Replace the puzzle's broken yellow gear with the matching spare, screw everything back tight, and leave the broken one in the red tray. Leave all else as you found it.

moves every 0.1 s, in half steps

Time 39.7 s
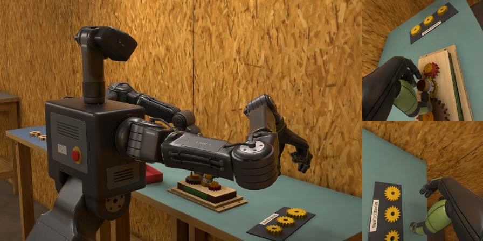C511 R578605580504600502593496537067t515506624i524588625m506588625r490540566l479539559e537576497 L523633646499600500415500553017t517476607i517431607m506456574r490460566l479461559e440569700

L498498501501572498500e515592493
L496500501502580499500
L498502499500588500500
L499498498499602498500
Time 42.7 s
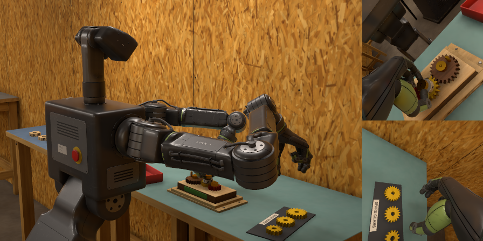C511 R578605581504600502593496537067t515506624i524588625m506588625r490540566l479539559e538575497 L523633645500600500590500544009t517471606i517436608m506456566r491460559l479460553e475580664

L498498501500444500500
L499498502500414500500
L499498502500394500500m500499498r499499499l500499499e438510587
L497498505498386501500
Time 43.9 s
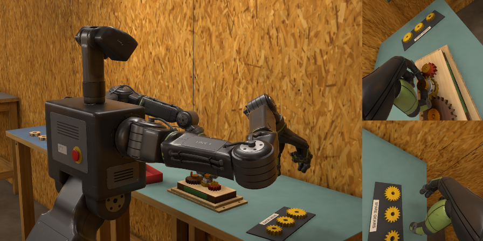C511 R578604581504600502593496537067t515506624i524588625m506588625r490540566l479539559e537575497 L524633646499600499419500559010t517471606i518436608m507455563r490457556l478458551e441569700

L493496498500438500500e499484498
L493498498501432502500e499538504
L496498501501420502500e512552498
L496498501501412502500
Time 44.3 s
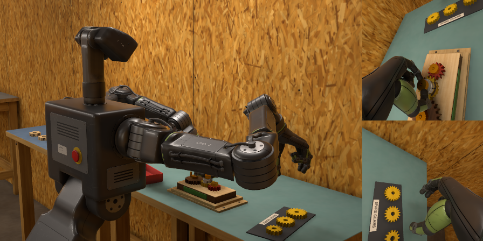C511 R578605581504600502593496537067t515506624i524588625m506588625r490540566l479539559e537576497 L523633646499600499400499510010t518471606i518436608m507455563r490457556l478458551e441572700

L496498499501402502500
L498498499502390501500
L498498499502384501500e585508435
L498498501501386502500
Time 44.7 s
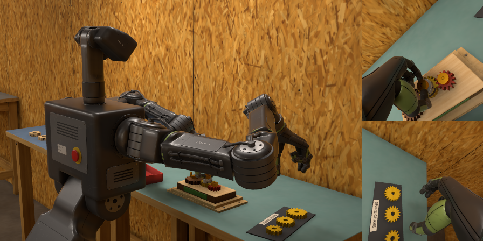C511 R578604581504600502593496537067t515506624i524588625m506588625r490540566l479539559e537575497 L523633646500600499424500435010t517471607i518436608m507455563r490457556l478458551e455575690

Re501500502 L498498499501386502500e575498423
L498498499501384504500e570484419
L499498498501382504500
Re499500498 L499498498501382502500e549502427
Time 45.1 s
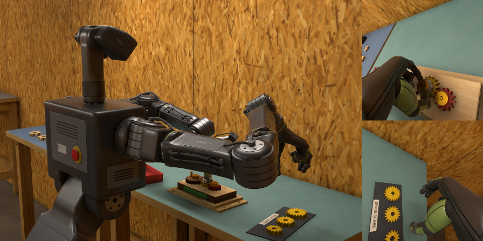C511 R578604581504600502593496537067t515506624i524588625m506588625r490540566l479539559e537575497 L523633645501600500501500400010t517471607i518436608m507455563r490457556l478458551e469575674

L497500497499386502500e539476430
L499498496499392502500e533470436
L499498496499418502500e520482454
L499498498499450502500e512488469
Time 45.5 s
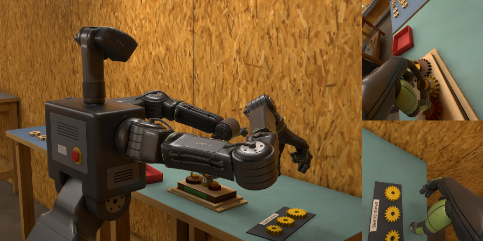C511 R578605580504600502593496537067t515506624i524588625m506588625r490540566l479539559e538576497 L523633645500600500569500428010t517471606i518436608m507455563r490457556l478458551e476571663

L497500497499468502500e509466468
L498498499498474501500e509444460
L499498498498484499500e505458469
hold
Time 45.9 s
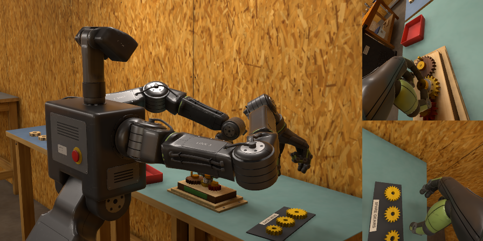C511 R578605580504600502593496537067t515506624i524588625m506588625r490540566l479539559e538576497 L523633645500600500582500443010t517470606i518436608m507455563r490457556l478458551e477562656

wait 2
Lt501496498i501506497
L498498499t500499500i500502500
Lt500502500i500499500
Lt500504501i500496500
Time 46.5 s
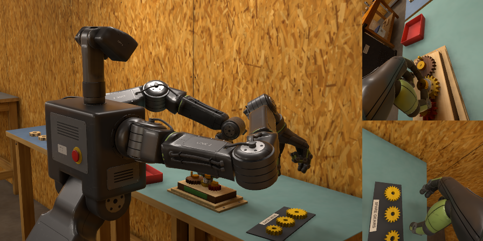C511 R578605581504600502593496537067t515506624i524588625m506588625r490540566l479539559e538576497 L523633645500600500582500443011t517471606i518435609m507455563r490457556l478458551e477561656

Lt500505500i500496500
hold
Li499498500m500501503r500502502l500501502
Li499499499m500501506r500501504l500502503
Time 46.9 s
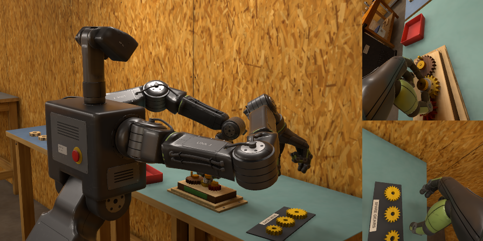C511 R578605580504600502593496537067t515506624i524588625m506588625r490540566l479539559e538576497 L523633645500600500582500443018t517476606i518431609m507455563r490457556l478458552e477562656

L496496501500508500500r500503504l501502506e503512503
L496496501500528500500m500500506r500501505e498516515
L494498502500556500500m500500505r500500504l500500503e494522529
L494500502500586500500m500500505r500500504l500500502e483532549
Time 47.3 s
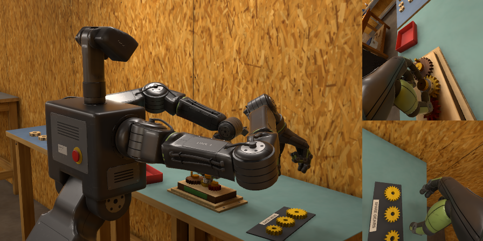C511 R578605580504600502593496537067t515506624i524588625m506588625r490540566l479539559e538576497 L523633645499600499567500426018t517476606i517430608m507456571r490459562l479460557e476564661

L497498503499606498500r500500502e477546561
L499496502499612498500r500500502e464540569
L499496502501612498500l500500501
L499498502501614498500
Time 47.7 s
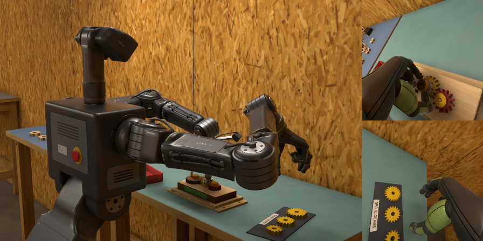C511 R578605581504600502593496537067t515506624i524588625m506588625r490540566l479539559e538576497 L523633645499600499490499400018t517476606i517430608m506456574r490459565l478461559e468570675

L496498501499614498500
L496498501499612498500
L498498501499612498500
L498498501498614499500
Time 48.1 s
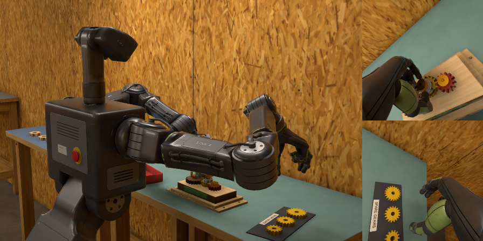C511 R578605581504600502593496537067t515506624i524588625m506588625r490540566l479539559e538576497 L523633646500600500417500443018t517476606i517430608m506456574r490459565l478461559e454568691

L498498501498610499500e429498550
L499498502499592498500
L501498502499578498500
L500498500498572499500
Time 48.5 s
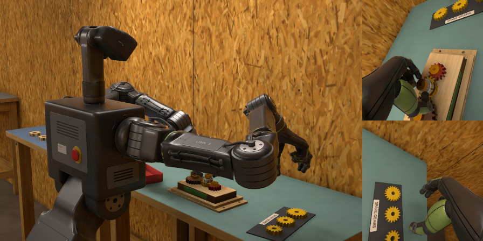C511 R578605581504600502593496537067t515506624i524588625m506588625r490540566l479539559e537575497 L523633646499600500401499513018t517476606i517430608m506456574r490459565l478461559e442567699

L501496502498568499500
L501496502499566498500
L500498500501566498500e504546501
L498500501501570498500e510580497
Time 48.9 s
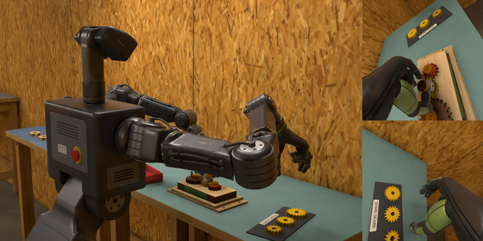C511 R578605581504600502593496537067t515506624i524588625m506588625r490540566l479539559e537575497 L524633646500600500420500560018t517476606i517430608m506456574r490459565l478461559e441572700

Re500500500 L496500501500578500500e525588484
L498500501500586500500
L499500498499596498500
L497502497501610498500
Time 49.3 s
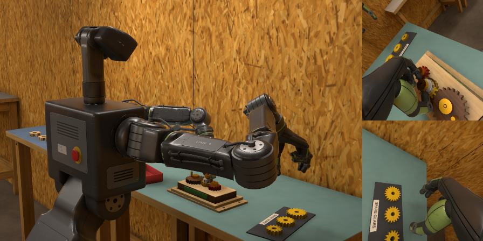C511 R578604581504600502593496537067t515506624i524588625m506588625r490540566l479539559e537575497 L524633646499600500473500596018t517476606i517430608m506456574r490459565l478461559e449586694

L497498497501616498500e588492426
L498498499502614499500
L498498499502614499500e583470402
L496498499501612498500
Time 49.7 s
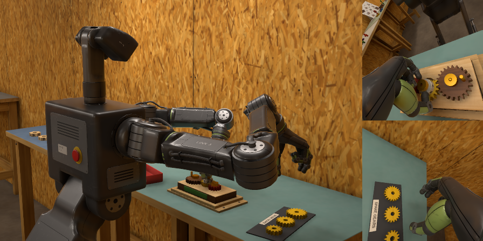C511 R578605580504600502593496537067t515506624i524588625m506588625r490540566l479539559e537575497 L524633645500600499556501583018t517476606i517430608m506456574r490459565l478461559e468583676

L496496501501594498500e551474420
L494498502504568499500
L497496503504538499500
hold
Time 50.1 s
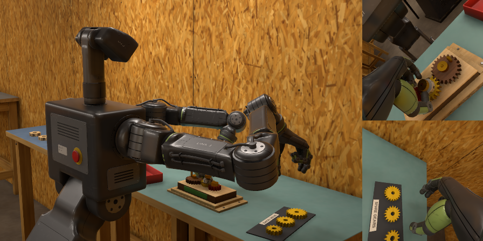C511 R578605580504600502593496537067t515506624i524588625m506588625r490540566l479539559e538576497 L523633644500600499590501543018t517476606i517430608m506456574r490459565l478461559e475579665

hold
hold
Lt500495500i500505500
L496498501
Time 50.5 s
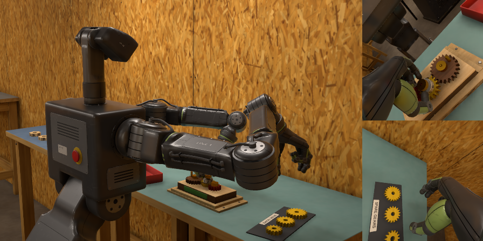C511 R578605581504600502593496537067t515506624i524588625m506588625r490540566l479539559e538576497 L524633645500600499590500543016t517475606i517431608m506456574r490459565l478461559e475579664

Li501505500
Lt500498500
Lt500502500i500501500
Lt500500499i500503499m500500499
Lt500497498i501506497m500500497r500500497l501500497
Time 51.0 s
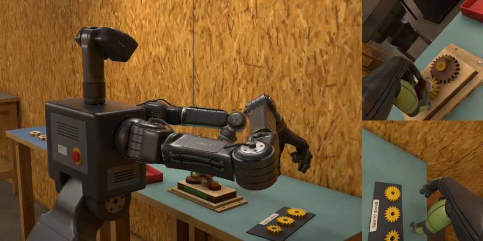C511 R578605581504600502593496537067t515506624i524588625m506588625r490540566l479539559e538576497 L523633645500600500590500543012t517472606i517435608m507456574r490459565l478461559e475579664

Lt500494497i501508496
Lt500496498i501506497m500500497r500500497
L496498501i501506497m500500497r500500497l501500498
Lt500496499i501507497m500500497l501499498
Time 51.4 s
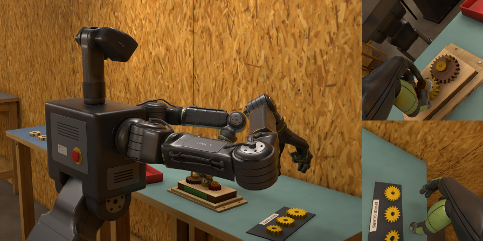C511 R578605580504600502593496537067t515506624i524588625m506588625r490540566l479539559e538576497 L523633645500600500590500543010t517471605i518436607m507456570r490459562l479460556e475579664

Lt501494498i502509497m500500497r500500497l500500498
L496498501500498500500m500500497r500500497l500500498
L496498501500480500500m500500497l500500498
L497498503500454500500
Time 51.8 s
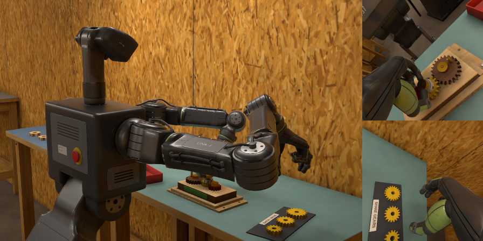C511 R578605580504600502593496537067t515506624i524588625m506588625r490540566l479539559e538576497 L523633645500600500585500552010t517471606i518436608m507456566r490460558l479460553e474580666

L497500503500422500500i501509496m500500497r500499498l500499498e467508558
L497500505500398500500
L497498505500386500500e429514592
L497498505498384501500m500499499r499499499l500499499e415504592
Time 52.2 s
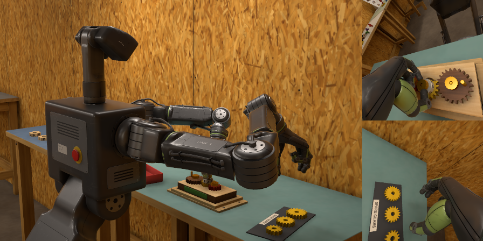C511 R578604581504600502593496537067t515506624i524588625m506588625r490540566l479539559e538575497 L524633645500600501525499597010t517471606i518436608m507456563r491459557l478459551e463582682

L495498504498384501500
L495498504498386501500
L496498501498396501500e428470553
Re499496498 L496496501498414499500
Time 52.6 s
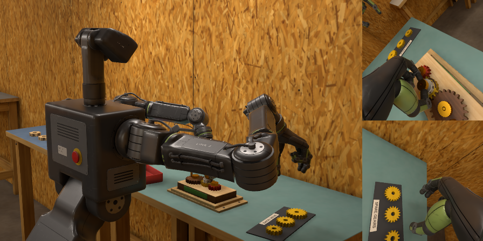C511 R578605581504600502593496538067t515506624i524588625m506588625r490540566l479539559e538576497 L524633646499600500448499585010t518471606i518436608m507455563r490458556l478458551e446578697

L494496500499420498500
L496496499500428500500
L495496497498436501500
L495496497498438501500e497462497
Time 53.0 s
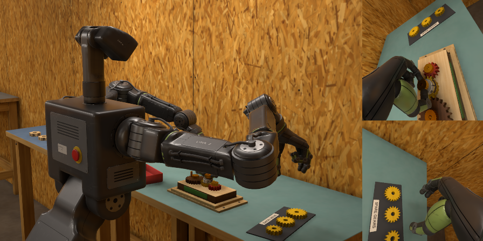C511 R578605581504600502593496537067t515506624i524588625m506588625r490540566l479539559e537575497 L524633646499600500412499547010t518471606i518436608m507455563r490458556l478458551e441566699

L493498496500436500500e500502500
L493500496501428502500e507550502
L496498499500420500500e521566494
L496498499502410499500
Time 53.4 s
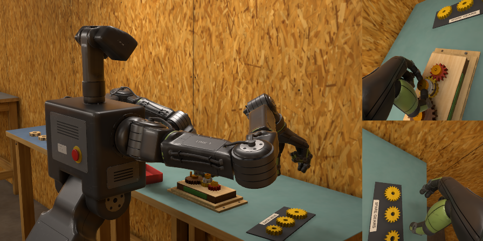C511 R578604581504600502593496537067t515506624i524588625m506588625r490540566l479539559e537575497 L523633646499600499400499501010t518471606i518436608m507455563r490458556l478458551e442572699

L498500499502396501500
L498500499501388502500
L498500499501384502500e584500433
L499500498502384501500e584498425
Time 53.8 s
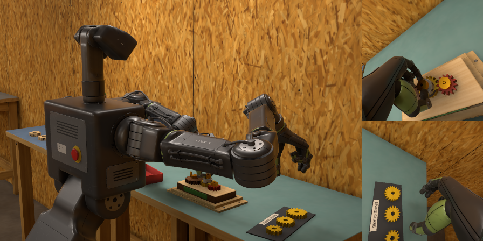C511 R578604580504600502593496537067t515506624i524588625m506588625r490540566l479539559e537575497 L523633646500600499440499420010t518471606i518436608m507455563r490458556l478458551e457575689

Re501506504 L499500498503386503500e576484419
L497498497501386504500e564486420
L497498497501384502500e552506428
Re498496499 L497500497501384502500e544500430
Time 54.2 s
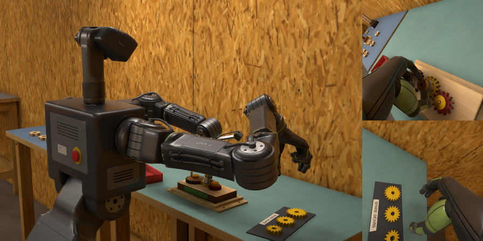C511 R578604580504600502593496537067t515506624i524588625m506588625r490540566l479539559e538576497 L523633645500600499522499403010t518471606i518436608m507455563r490458556l478458551e470574673

L497500497501384502500e539482430
L498498499501406502500e526478446
L498498499498444501500
L498498499500466500500e508492479
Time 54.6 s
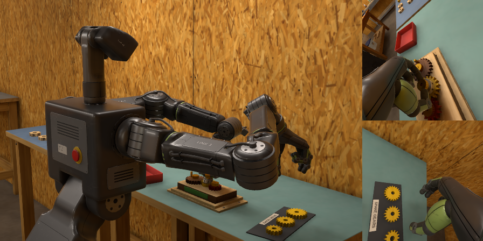C511 R578605580504600502593496537067t515506624i524588625m506588625r490540566l479539559e538575497 L523633645500600500573500432010t518471606i518436608m507455563r490458556l478458551e476571663

L498500499499474502500e508476472
L498498499498478501500e509446462
L498492499499486498500e507452469
L498488501e504482486
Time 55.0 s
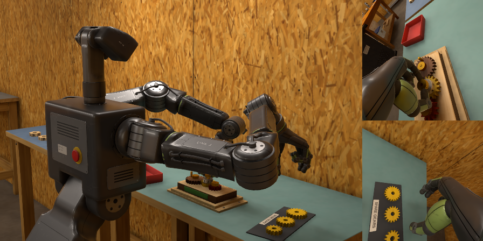C511 R578604580504600502593496537067t515506624i524588625m506588625r490540566l479539559e538575497 L523632645500600500582500443010t518471606i518436608m507455563r490458556l478458551e477562657

L498490501
L496494501
hold
hold
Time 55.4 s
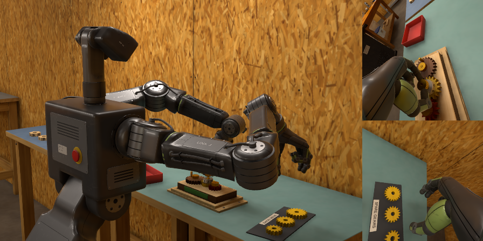C511 R578605581504600502593496537067t515506624i524588625m506588625r490540566l479539559e538576497 L523631645500600500582500442010t518471606i518436608m507455563r490458556l478458551e477561657

L496482501
R494498502 L491468505500502500500e497494509
R487500512499498498500 L471464528500512500500e479494548
R476502526499494498500 L447470552500524500500e458496584
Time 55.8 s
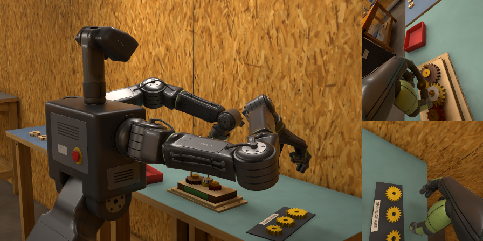C511 R577605582504600502592495539067t515506624i524588625m506588625r490540566l479539559e538576498 L519625649500600500578500437010t518471606i518436608m507455563r490458556l478458551e474560662

R458508548500488500500 L433476568500530500500e446490591
R442512565500486500500 L428480574500532500500e436460578
R434516574500484500500 L428482572500534500500e428430559
R433516574500482500500 L427484570500534500500e424440554
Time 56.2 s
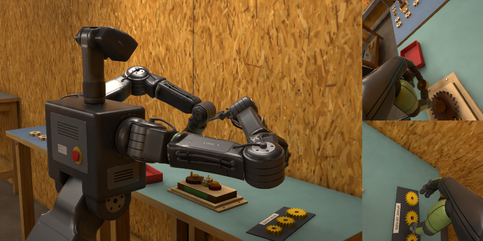C511 R565608597504600502587495549067t515506624i524588625m506588625r490540566l479539559e544578507 L504622666500600500559500420010t518471606i518436608m507455563r490458556l478458551e460551680

R433516574500482500500e535510567 L427484570500534500500e419458556
R433518576500482500500 L426486574500534500500e413452545
R432516579500480500500 L426486574501534502500e406456541
R431516577500480500500 L426484572501532502500e399476545
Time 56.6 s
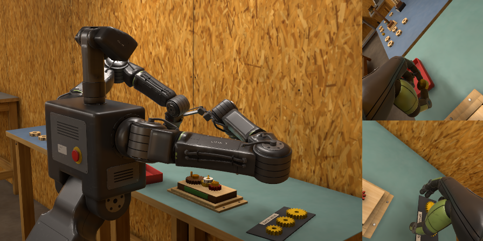C511 R550613614503600503579496561067t515506624i524588625m506588625r490540566l479539559e552581524 L488619682500600500536500407010t518471606i518436608m507455563r490458556l478458551e439541692

R433516576502482499500 L428486572500532500500e388500550
R433516576502482499500 L428486574500534500500
R433516576500482500500 L428486574500534500500
R433516576500482500500 L428484574502534499500
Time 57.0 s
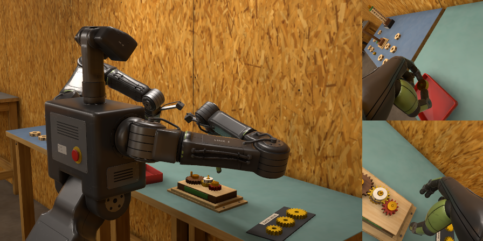C511 R537616629503600503571495570067t515506624i524588625m506588625r490540566l479539559e555585544 L475616697500600499515499401010t518471606i518436608m507455563r490458556l478458551e412542701

R434516574500482500500 L429486571502534499500
R441514568500484500500 L429484571500534500500e358560507
R454510549502488499500 L429484571500534500500e361578496
R471506529502492499500 L430486573502534499500e370584483
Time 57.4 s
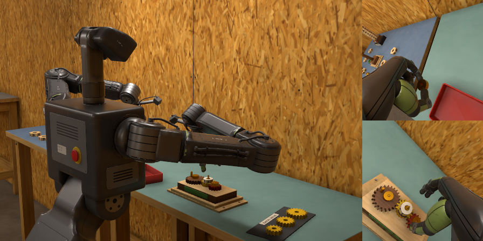C511 R524620645503600503562495579067t515506624i524588625m506588625r490540566l479539559e554588562 L457613716500600499485499401010t518471606i518436608m507455563r490458556l478458551e381554703

R487502512 L429484571502534499500e386576469
L431484571502532499500
L433484568502532499500
L437486563502530499500
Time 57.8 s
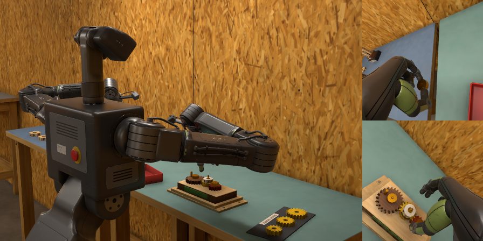C511 R523620646503600504561495579067t515506624i524588625m506588625r490540566l479539559e553588564 L442610732500600499462499408010t518471606i518436608m507455563r490458556l478458551e359570695

L452488548502524499500
L471492529502516499500
L487494512
L498496501501502502500
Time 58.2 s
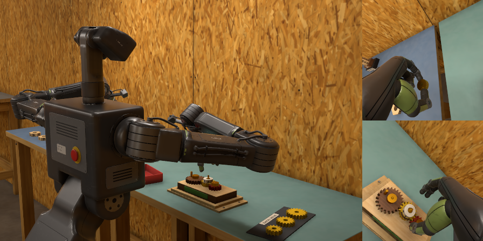C511 R523620646503600504561495579067t515506624i524588625m506588625r490540566l479539559e553588564 L437609738500600500453500412010t518471606i518436608m507455563r490458556l478458551e353576691

hold
hold
L499498496
hold
R501498496 L500498494
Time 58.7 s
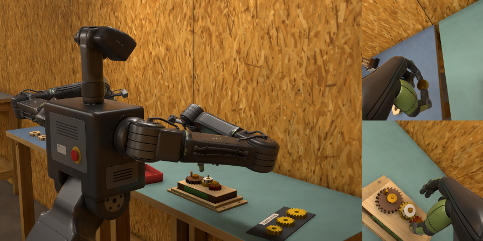C511 R523620646503600504561495579067t515506624i524588625m506588625r490540566l479539559e553588564 L437609738500600500453500412010t518471606i518436608m507455563r490458556l478458551e353575691

hold
R501498496 L501496496
L501496496
hold
hold
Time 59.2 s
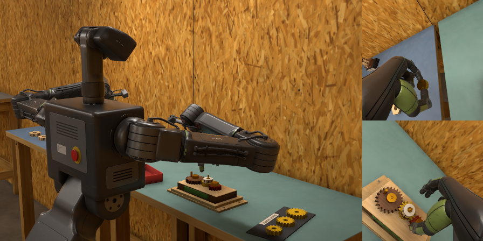C511 R523620645503600504561495579067t515506624i524588625m506588625r490540566l479539559e553588564 L437609737500600500453500412010t518471606i518436608m507455563r490458556l478458551e353575691

R498508499
R498520501500498500500
R497536503500496500500
R499546502
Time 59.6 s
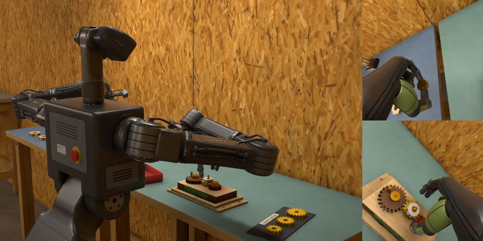C511 R522626646503600504560495580067t515506624i524588625m506588625r490540566l479539559e553591564 L437609737500600500453500412010t518471606i518436608m507455563r490458556l478458551e353575691

R498546501
R499542498
R499530496
R499518496
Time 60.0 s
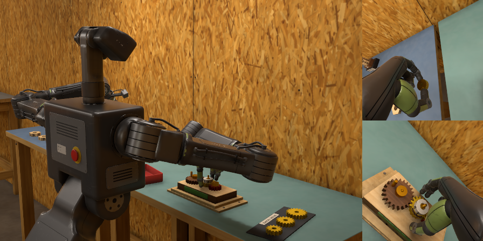C511 R522635647503600504560495580067t515506624i524588625m506588625r490540566l479539559e552595563 L437609737500600500453500412010t518471606i518436608m507455563r490458556l478458551e353575691

R499508498
hold
hold
Rt500505500i500495500m500495500
hold
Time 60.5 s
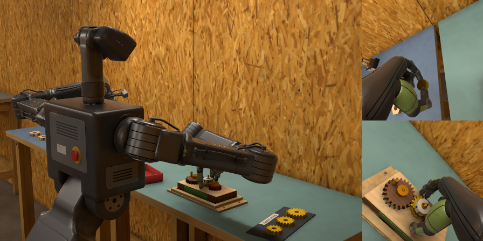C511 R522635647503600504560495580066t515506624i524587625m506587625r490540566l479539559e552596563 L437609737500600500453500412010t518471606i518436608m507455563r490458556l478458551e353575691

Rt500505500i500495500m500495500
Rt500505500i500495500m500495500
Rt500505500i500495500m500495500
Rt500505500i500495500m500495500
